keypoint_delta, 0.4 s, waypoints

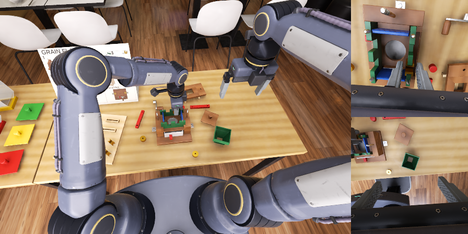R 210 402 349, 0 100 0, 99 0 11, 110. L 1 626 437, 0 100 -1, -12 1 99, 25. Base. Camera 734, 0 84 54, 100 0 0

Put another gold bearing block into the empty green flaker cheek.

R500500500 L491468501499499505502499496
